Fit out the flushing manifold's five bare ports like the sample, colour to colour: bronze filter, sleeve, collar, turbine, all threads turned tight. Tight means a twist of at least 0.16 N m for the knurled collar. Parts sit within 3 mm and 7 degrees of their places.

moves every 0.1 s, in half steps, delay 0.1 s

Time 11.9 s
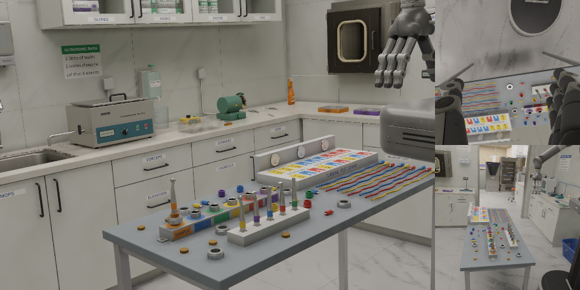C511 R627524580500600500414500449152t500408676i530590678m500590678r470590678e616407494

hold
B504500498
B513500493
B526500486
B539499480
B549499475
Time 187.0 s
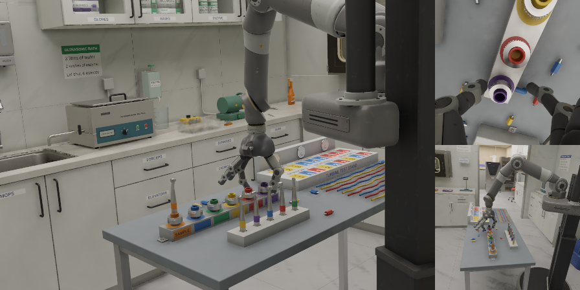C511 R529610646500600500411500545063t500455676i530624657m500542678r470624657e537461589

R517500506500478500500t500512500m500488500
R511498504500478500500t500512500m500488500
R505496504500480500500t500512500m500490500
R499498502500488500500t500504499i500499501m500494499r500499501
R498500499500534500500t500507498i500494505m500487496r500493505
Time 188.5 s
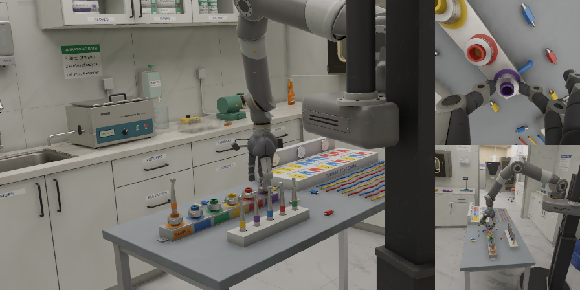C511 R532610647500600500492500600035t500469676i530601673m500527677r470601673e528466583

R497500501500546500500t500520493m500472489r500494503
R499500502500580500500m500471489e470522478
R502500501500558500500i500498501r500497501
R502500501500522500500t500521493
hold
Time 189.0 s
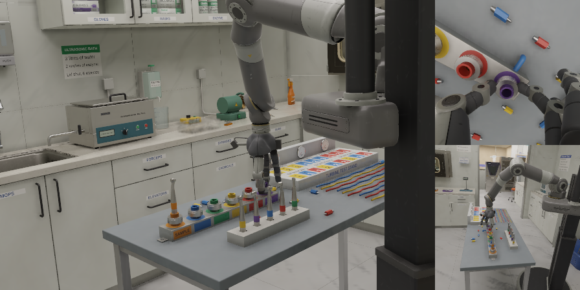C511 R531610648500600500533500594035t500469675i530595676m500527677r470594676e523470580

hold
R505498498t500515495m500478492
Rt500505499m500492498
R507496498t500499500m500501500
R507494498t500498500m500502500
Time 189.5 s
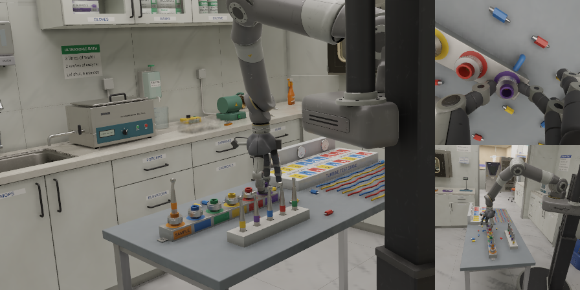C511 R532610647500600500533500594037t500468676i530595676m500528678r470594676e523469580

R504482499t500497500m500503500
R503468499t500496500m500504500
R503452491t500488500i500515492m500512500r500515492
R508444477t500491500i500519489r500520489
R518444449i500519489m500508500r500522486e504438461
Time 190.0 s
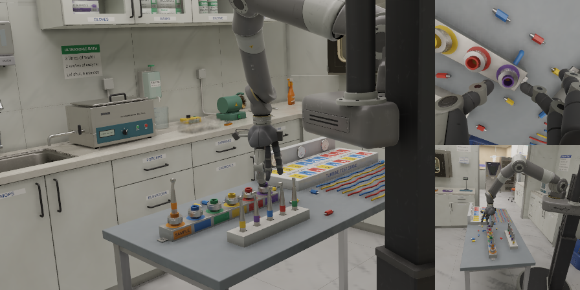C511 R533600645500600500533500594056t500459676i530606671m500538678r470606671e524460576

R532452424i500515489r500517488e507430451
R537458409i500511491r500511491e513428452
R539466404498496499500i500505495r500507494e519430454
R540472406498480499500i500509492e531432462
R539474410498460499500r500502498e543434471
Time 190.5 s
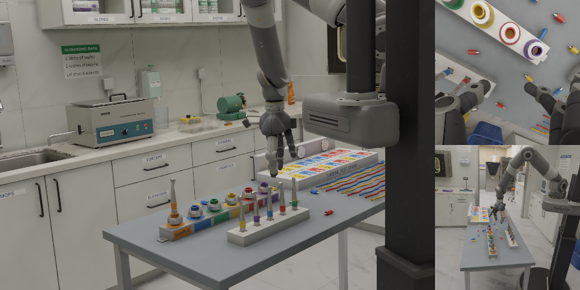C511 R543589621500600501527499596061t500457676i530618663m500541678r470623658e530440563

R536480417498434499500
R530488428498412499500i500504496
R521496452498412499500i500502498r500501500
R512504472498428499500
R504506489498460499500
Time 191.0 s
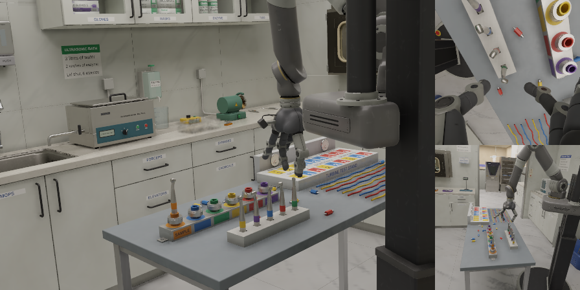C511 R550586605499600500457499590061t500457676i530623659m500541678r470626656e545427563

R501502496498488499500
R500500500
hold
hold
hold
R500516500t500508500i500502498m500492500
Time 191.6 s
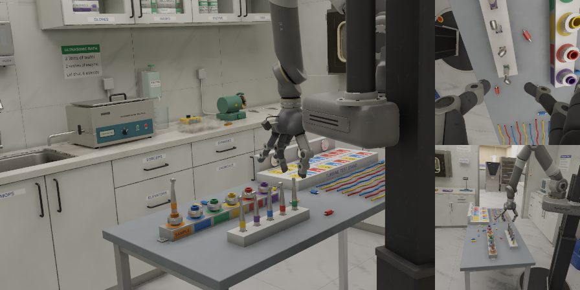C511 R550586604500600500452500588061t500457676i530623659m500541678r470625657e546427564

R500534500t500512500m500488500
R500544500t500512500m500488500
R500548500t500512500m500488500
R500542500t500512500m500488500
R500532500t500512500m500488500e501522528
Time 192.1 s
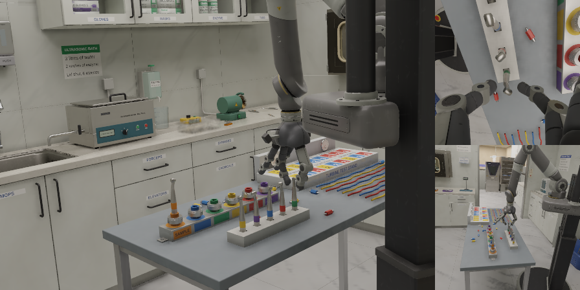C511 R550598604500600499452501588030t500472676i530622659m500525678r470625657e545435574

R500522500t500512500m500488500
R500512500t500502499m500497499
R500506500t500509497i500500499m500487495r500497502
R500502500t500502500i500503497m500499500r500499500
Rt500508498i500501499m500489497r500499501
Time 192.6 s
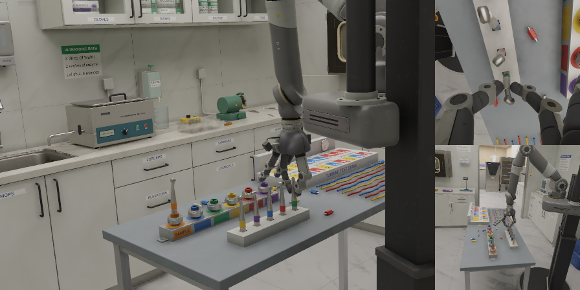C511 R550601604500600499452500588009t500482675i530620662m500513676r470620661e545437577

Rt500514495i500499500m500480492r500499501
Rt500518492i500495504m500472486r500496504
Ri500493505r500492506
R500496500t500518492i500495504r500491506
R500490500i500497502r500492505
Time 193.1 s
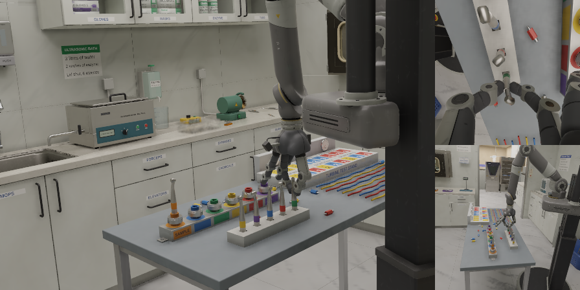C511 R550601604500600500452500588006t500483675i530609669m500512677r470613666e546437577

R500480500t500517493m500474487r500492505
R501468498i500500499r500492505
R501452498i500501499r500492505
R494444500r500492504
R469446504501508498500
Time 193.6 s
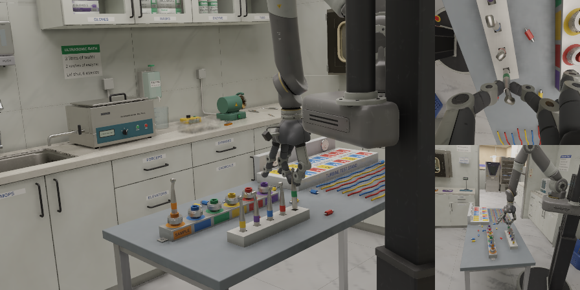C511 R549591604499600500452500588006t500483675i530603673m500512677r470601674e545430567

R442456507501518498500t500516493m500475488r500496502
R414468509500526500500r500496502
R397478509500532500500
R390484509500534500500e431530439
R388488508500536500500
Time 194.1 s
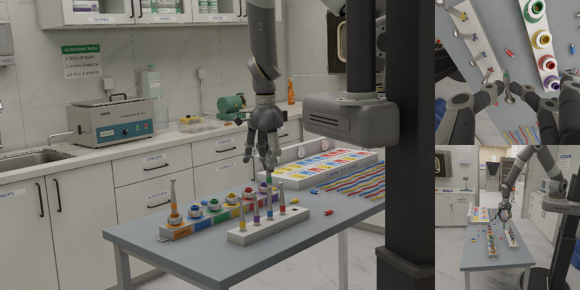C511 R526582606500600500476500597006t500483675i530603673m500512677r470595676e530432550

R388490510500536500500m500476488r500499500
R392492512500536500500t500515494
R396494511500536500500
R403498510500534500500
R430504506501526503500
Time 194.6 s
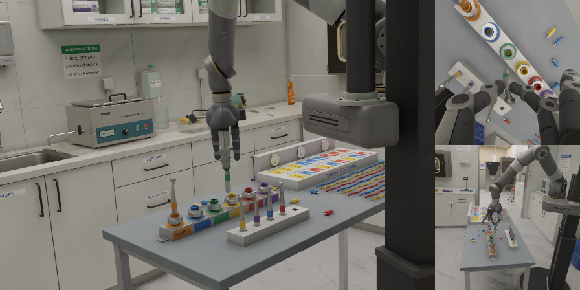C511 R496580609501600499511500599006t500483675i530603673m500512677r470594676e515444539

R461510503501516503500
R484506503501508503500
hold
hold
hold
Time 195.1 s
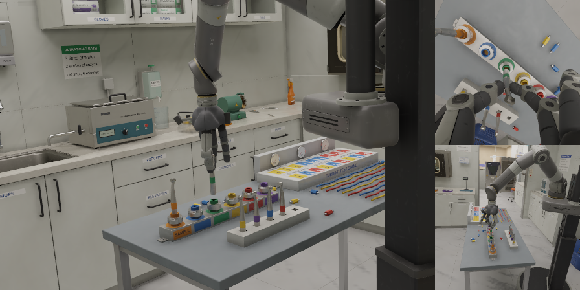C511 R491581610500600500518500598006t500483675i530603673m500512677r470594676e513447538

hold
hold
R503500499
hold
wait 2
R501508498503500499500
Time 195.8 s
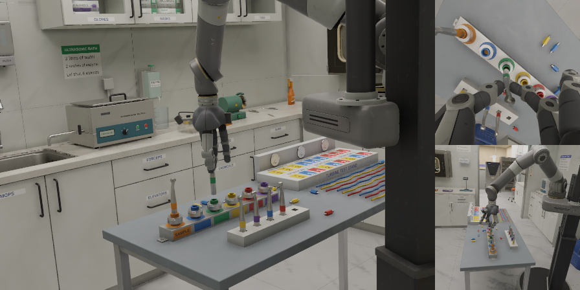C511 R491581610500600500518500598006t500483675i530603673m500512677r470594676e513447538

R501514498506500500500e491510488
R501518498e491510490
R501518498
R500520500
R499522502
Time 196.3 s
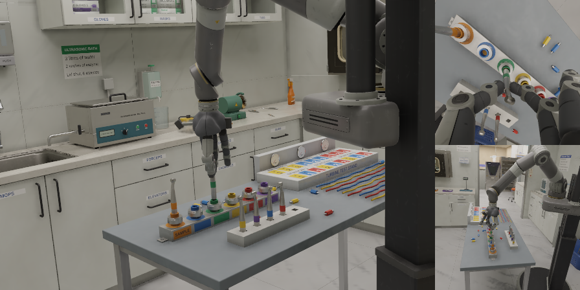C511 R491586609500600503518497598006t500483675i530603673m500512677r470594676e511450537

R500522500
R501520498502500501500
R500514500
R500508500
R500504500
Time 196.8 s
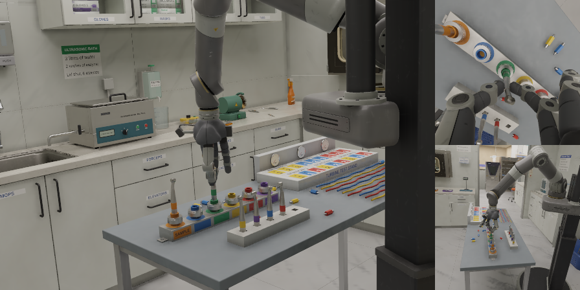C511 R491591609500600504518496598006t500483675i530603673m500512677r470594676e510453539

hold
hold
Rt500508497i500502499m500488495
R500500500t500500499i500501500m500499500
Rt500498500m500501500
Rt500497500m500502500
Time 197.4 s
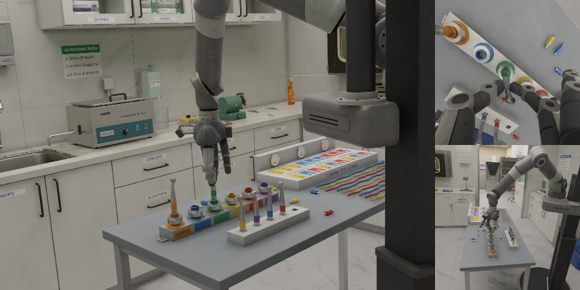C511 R491591609499600504518496598009t500482675i530603673m500514677r470594676e510453539

R500498500t500497500i500499501m500503500
R500494500t500492500i500506496m500509500r500509496
R502482501498500499500t500483500i500513491m500518500r500517491
R502468501t500477501i500511492m500524501r500517491
R500454500498500499500t500482501i500511492r500516489
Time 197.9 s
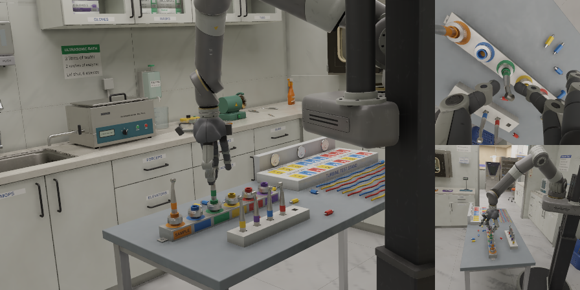C511 R491587609500600503518497598040t500467676i530613667m500530678r470608669e511450538

R500446500t500489500i500510492r500514490
R503450499498498499500i500509492r500511491
R510460495496498499500r500508494
R535480481496494499500i500503497m500501500
R557498465498490499500i500505496r500502498e524468492
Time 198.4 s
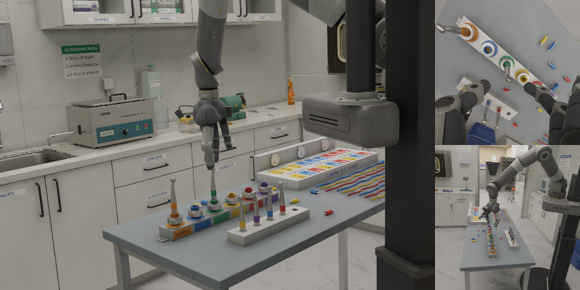C511 R494576607500600501516499599061t500457676i530620661m500541678r470624658e516442535

R576510453497486501500e529464491
R587516448498484499500e533460497
R589520447500484500500i500501499e537460505
R589522447500486500500
R587524448498486499500
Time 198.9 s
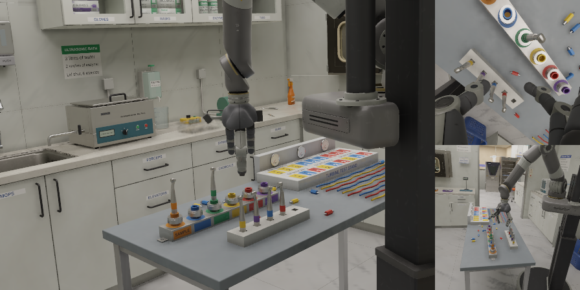C511 R518581593499600501501499600061t500456676i530625657m500541678r470624657e526431536

R576524453499486497500
R554524468499488497500
R530520481498492499500
R512512491500496500500
R503504499
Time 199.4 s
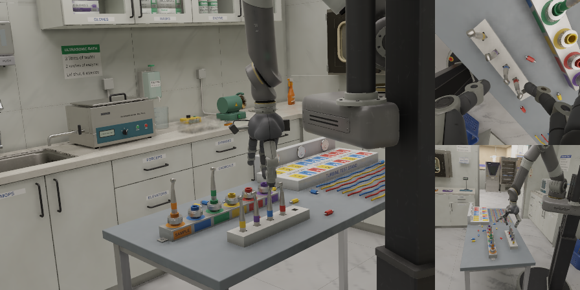C511 R530586586500600500492500600061t500456676i530624657m500541678r470624657e531428542

hold
hold
hold
hold
R500516500t500508500m500491500
R498534499t500512500m500488500
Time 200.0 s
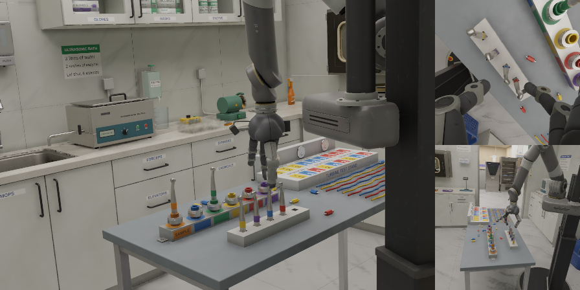C511 R530587586500600500492500600061t500456676i530624657m500541678r470624657e530429543

R498544499t500512500m500488500
R500546500t500512500m500487500
R501542498t500512500m500487500e489528536
R500532500t500512500m500487500
R500522500t500512500m500493500
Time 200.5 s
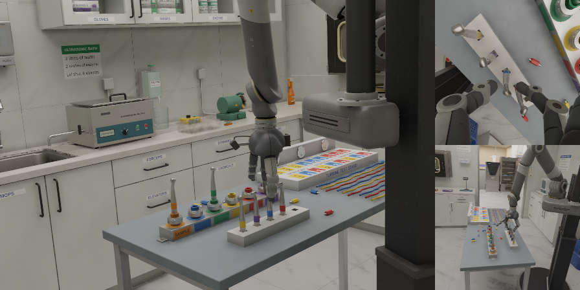C511 R530599585500600500492500600026t500473676i530624657m500522679r470624657e527437553

R500514500t500507500m500494499
R500506500t500505500m500496500
R500502500t500501500m500496499
Rt500507497i500497503m500487495r500496503
Rt500514494i500493506m500478490r500493506
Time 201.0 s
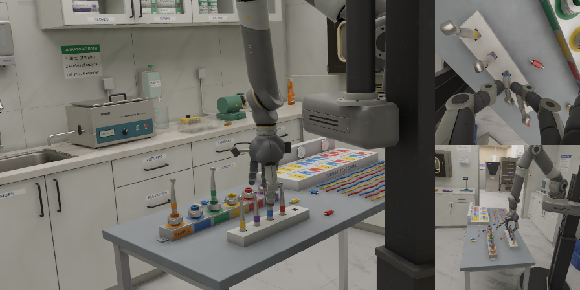C511 R530601585500600500492500600010t500482676i530624657m500514678r470624657e527438556

Rt500516493i500493506m500477489r500492506
R500498500i500492506r500492506
R500494500t500514494i500492506m500480490r500492506
R500490500t500513495i500492506m500480491r500492505
R500480500i500492505m500481491r500492505
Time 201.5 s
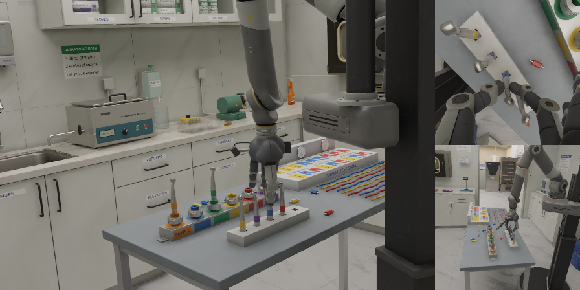C511 R530601586500600500492500600006t500483675i530614666m500512677r470613666e527437554

R500468500i500492505r500492505
R500454500t500512495i500494504r500492505
R498442499i500493504m500482492r500492504
R480434503r500492504
R454434509i500497501r500493504
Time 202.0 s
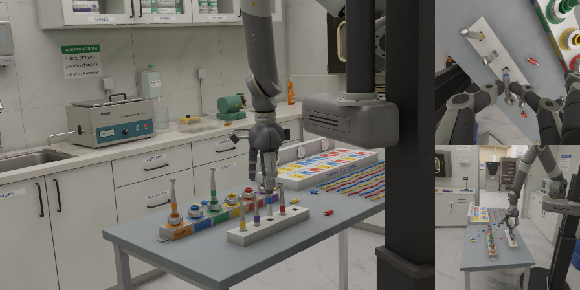C511 R529589586499600500492500600006t500483675i530603673m500512677r470601673e530429542

R426448518i500497501r500495503
R405466521i500497501
R394480523i500496502e458532463
R394486523i500496502m500483492e455538473
R394492523500502500500e459542485
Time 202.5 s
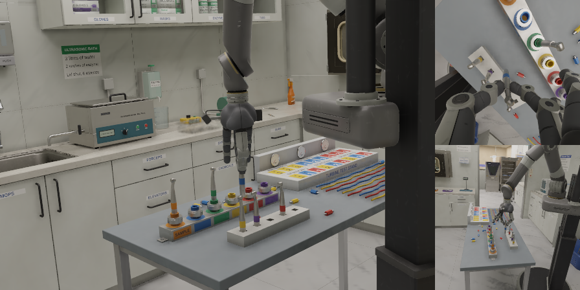C511 R506577591500600500492500600006t500483675i530597675m500512677r470595676e522433530

R396496522e462544493
R401504521e462548499
R410512519e464548506
R440522512e473540509
R472524507e484526509
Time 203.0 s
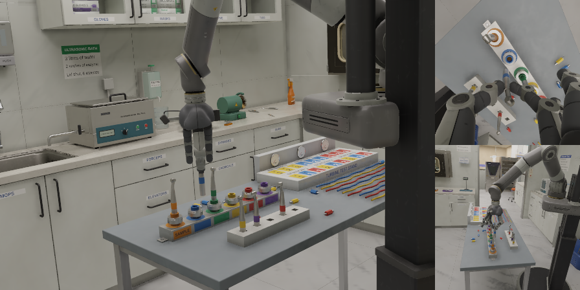C511 R479579596501600500493500600006t500483675i530595676m500512677r470595676e512446529

R492514504
hold
hold
R501508498504496501500
R501516496508494503500
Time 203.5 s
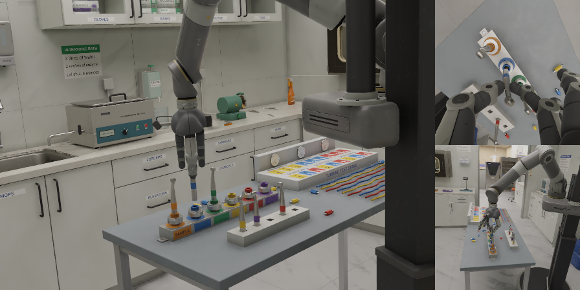C511 R477582597500600501492500600006t500483675i530595676m500512677r470595676e511448530

R500518494508494503500
R501518496
R502520501
R501522503
R500522500
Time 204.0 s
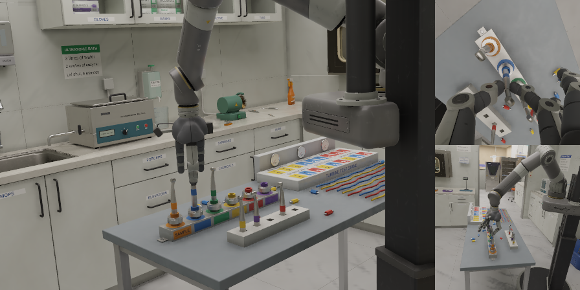C511 R477587596499600504489495599006t500483675i530595676m500512677r470595676e510450530

R501522498
R500516500
R499510502
hold
hold
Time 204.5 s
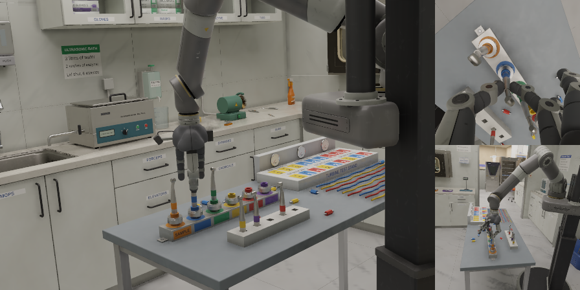C511 R477592596499600505489495599006t500483675i530595676m500513677r470595676e508452531

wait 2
Rt500506498m500491497
R503500499t500499500m500499500
Rt500498500m500501500
R500500500t500497500m500502500
R499498502t500497500m500504500
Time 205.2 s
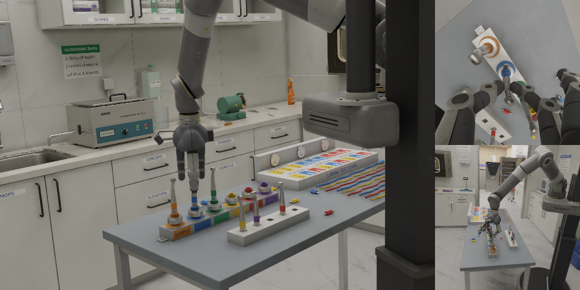C511 R477591596499600504489495599010t500481675i530595676m500514678r470595676e508452531

R500494500t500492500i500508496m500510500r500508496
R500482500t500484500i500517491m500518500r500517491
R500468500498500499500t500477500i500521487m500523500r500523486
R500452500496500499500t500482500i500519487m500518500
R500444500496500499500i500511492m500511500r500513490
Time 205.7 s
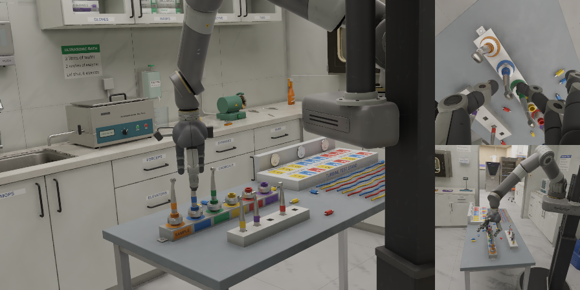C511 R477586596499600504489496599047t500464676i530613667m500534678r470613666e511448530

R503448497496498499500t500495500i500509493r500508493e516474486
R512458491496492499500r500506495
R532474471496474499500
R556486450496454499500i500503497
R573494435498442499500
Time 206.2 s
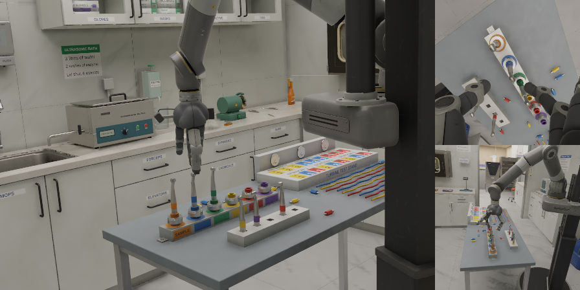C511 R482575592500600500475500597061t500457676i530622659m500541678r470625657e518437528

R579500429500438500500
R580506427501438498500i500503497
R577514428499438497500
R570532436498436499500
R557546448498438499500e511496529
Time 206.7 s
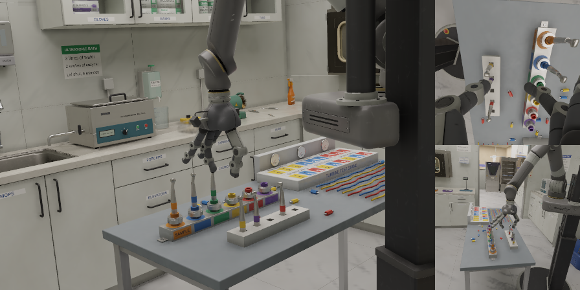C511 R503577572499600500424499565061t500457676i530622659m500541678r470625657e533424530

R532544471499452497500i500504496e494510528
R511536487501468498500e487514529
R503520497500484500500e493510519
Re497504508
hold
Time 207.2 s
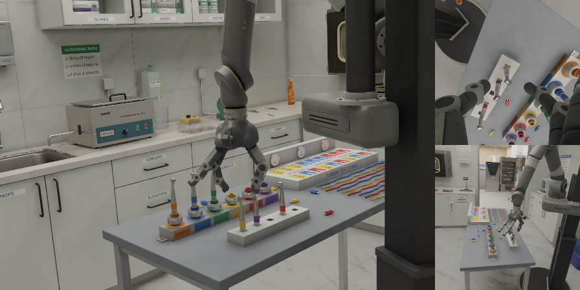C511 R509586566500600500407500536061t500457676i530622659m500541678r470624657e531426535

hold
R498516499t500504500i500503498m500496500
R497534501t500512500m500488500
R499544502m500488500
R500548500t500512500m500488500
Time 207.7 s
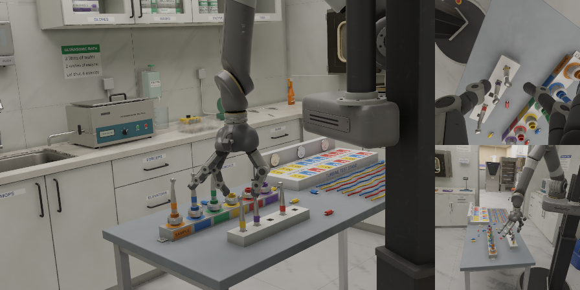C511 R509591566500600500407500536049t500462676i530624658m500535678r470625657e527430540

R500542500t500512500m500488500
R500532500t500512500m500488500
R500522500t500512500m500488500
R502514501t500505500m500499500
R500506500t500506498i500498502m500491497r500499501
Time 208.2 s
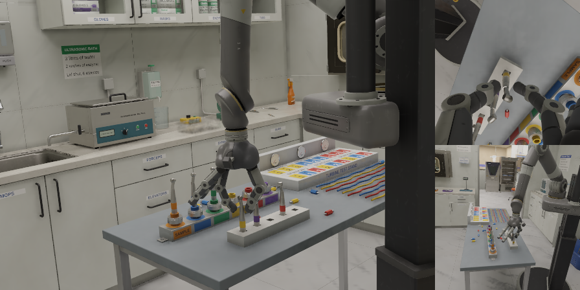C511 R509601566500600500407500537016t500479676i530625657m500518678r470624657e524436546

R500502500t500503500i500501500m500496500r500500499
Rt500504500
Rt500501500i500500499m500498500
Rt500508496i500496503m500486493r500499500
Rt500515493i500494505m500476487r500497502
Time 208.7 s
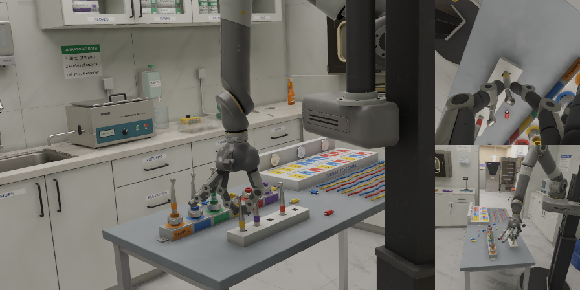C511 R509601566500600500407500537010t500482676i530623659m500515678r470620661e524436547

R500496500t500515493i500493506r500495504
R500490500t500516493i500494505m500476487r500495504
R502482501i500495504m500475487r500497502
R502472501t500517493i500495503m500474487r500497502
R500458500
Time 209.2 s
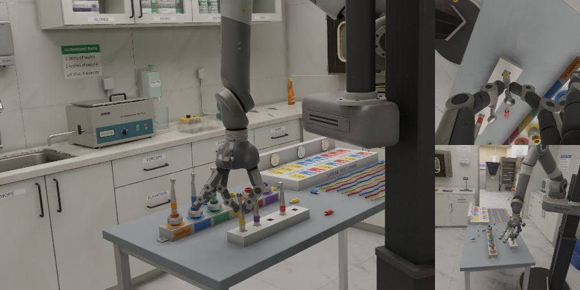C511 R509598567500600500407500536006t500483675i530611668m500513676r470610669e526433544

R500446500i500498501r500496502
R499432508500508500500
R499426521498520499500r500496502e531462445
R496436545499538497500r500495503e517478459
R493452572501554498500r500494503e502496484
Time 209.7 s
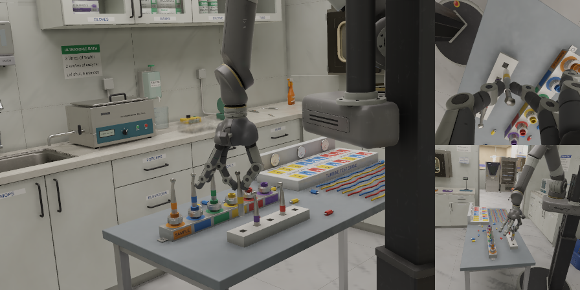C511 R509581570499600500411500546006t500484675i530603673m500513677r470605671e533423532

R493472591500560500500e485514505
R492488597500562500500e472528520
R492498599501564498500r500496502
R492504599500566500500
R492508599502564501500
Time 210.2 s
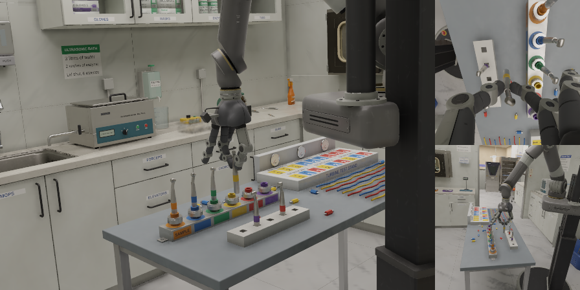C511 R507576595500600499453501588006t500484675i530603673m500513677r470598675e526431538

R494510600502564501500
R494514593502562501500
R494516581502558501500e465558532
R495516556502544501500
R498514529502528501500
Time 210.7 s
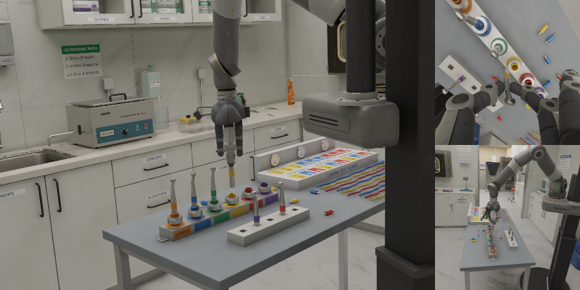C511 R505580620501600500510500599006t500484675i530603673m500513677r470596676e516446547

R500508511502514501500
R499502502
hold
hold
hold
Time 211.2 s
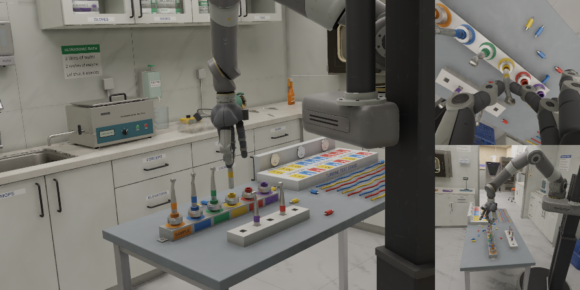C511 R504582622500600500520500598006t500484675i530603673m500513677r470596676e515448548

hold
R501506498504498501500
R499514496506496500500
R499518496504496499500
R501520498
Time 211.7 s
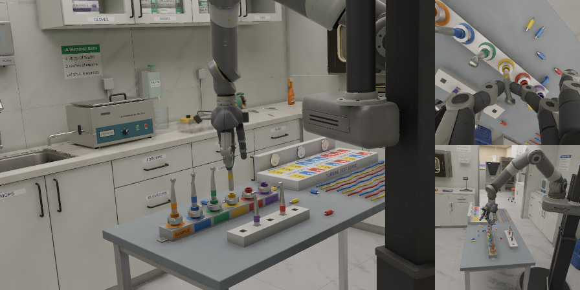C511 R504584622500600503517497598006t500484675i530603673m500513677r470596676e515449547

R502522501
R502524501
R500522500
R498520499
R500514500
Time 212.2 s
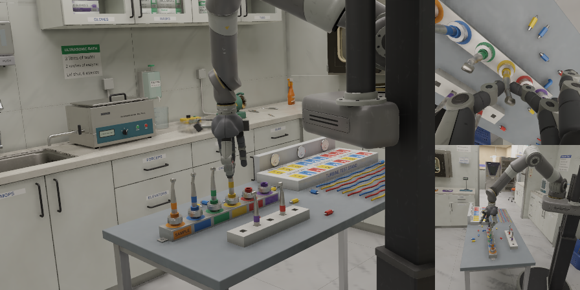C511 R504590622500600503517497598006t500484675i530603673m500513677r470596676e513452549

R502510501
hold
hold
Rt500512495i500504498m500479490r500499500
Rt500504498i500501499m500493497
Rt500499500i500501500m500501500r500501500
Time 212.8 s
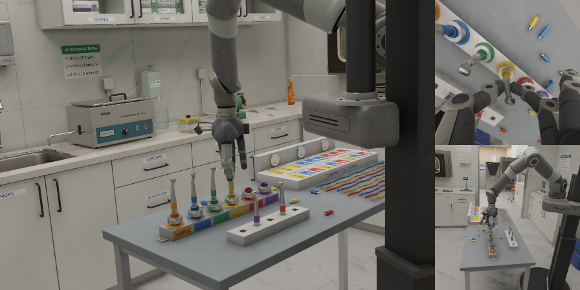C511 R504592622500600503517497598006t500483675i530604673m500513677r470596676e513453550

Rt500498500i500499501m500502500r500501500
R500498500t500497500i500496503m500503500
R500494500t500496500m500503500
R500482500t500486500i500510493m500514500r500513492
R500470500498500499500t500479501i500511493m500521501r500520487
